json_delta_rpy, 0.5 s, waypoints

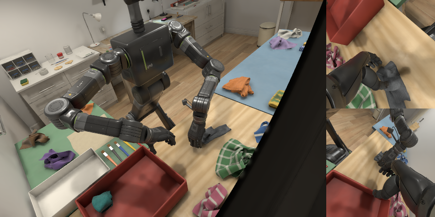R 389 -296 980, 1 0 -100, 0 100 0, 60, tips 15 9 124, 21 84 125, 4 84 125, -13 85 122, -28 87 109. L 410 -71 848, 2 43 -90, 3 90 43, 62, tips 15 -9 124, 21 -85 125, 4 -85 126, -13 -86 122, -28 -88 109. Base. Camera 843 -561 1619, -63 44 -64, 68 72 -17

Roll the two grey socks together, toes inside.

{"right": {"position": {"x": -0.1, "y": 0.0, "z": 0.0}, "thumb": {"thumb_x": 0.1, "thumb_y": 0.0, "thumb_z": 0.0}, "index": {"index_x": -0.4, "index_y": 1.0, "index_z": -0.1}, "middle": {"middle_x": 0.0, "middle_y": 0.2, "middle_z": 0.0}, "ring": {"ring_x": 0.0, "ring_y": 0.2, "ring_z": 0.0}, "little": {"little_x": 0.2, "little_y": -0.3, "little_z": -0.2}}, "left": {"position": {"x": -0.5, "y": 10.5, "z": -0.9}, "rotation": {"roll": -3.0, "pitch": 0.0, "yaw": 0.0}, "grip": 0.82, "thumb": {"thumb_x": 0.0, "thumb_y": 8.7, "thumb_z": 0.1}, "index": {"index_x": 0.0, "index_y": -8.5, "index_z": 0.1}, "middle": {"middle_x": 0.0, "middle_y": -7.8, "middle_z": 0.0}, "ring": {"ring_x": 0.0, "ring_y": -8.4, "ring_z": 0.1}, "little": {"little_x": 0.4, "little_y": -7.2, "little_z": -2.3}}, "base": {"forward": -0.1, "left": 0.0, "turn_left": 0.0}}
